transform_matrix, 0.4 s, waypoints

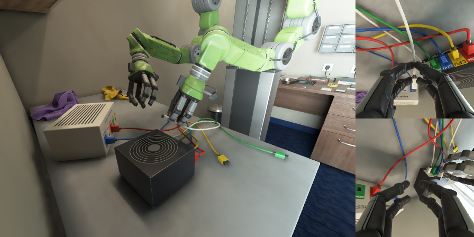R 575 -76 143, 35 52 -78, -31 85 43, 18, tips 18 -17 147, 18 17 146, -18 17 147, -18 -17 146. L 536 49 104, 39 -27 -88, 57 82 0, 0, tips 19 6 148, 18 -7 147, -18 -11 145, -18 11 145. Base. Camera 860 406 325, -62 -66 -41, -72 69 -2
right matrix: -0.886 -0.306 0.349 0.575 -0.090 0.851 0.517 -0.076 -0.455 0.427 -0.782 0.143; gripper: 0.018; thumb: 0.018 -0.017 0.147; index: 0.018 0.017 0.146; middle: -0.018 0.017 0.147; ring: -0.018 -0.017 0.146
left matrix: -0.724 0.568 0.390 0.536 0.499 0.823 -0.271 0.049 -0.475 -0.002 -0.880 0.104; gripper: 0.000; thumb: 0.019 0.006 0.148; index: 0.018 -0.007 0.147; middle: -0.018 -0.011 0.145; ring: -0.018 0.011 0.145
base: 0.000 0.000 0.000

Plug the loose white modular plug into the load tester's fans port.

right matrix: -0.886 -0.306 0.349 0.575 -0.091 0.851 0.517 -0.076 -0.456 0.426 -0.782 0.143; ring: -0.018 -0.018 0.147
left matrix: -0.724 0.568 0.391 0.536 0.499 0.823 -0.272 0.049 -0.476 -0.002 -0.879 0.104; thumb: 0.019 -0.030 0.122; index: 0.018 0.039 0.109; middle: -0.018 0.031 0.114; ring: -0.018 -0.032 0.114
base: 0.010 -0.016 0.000
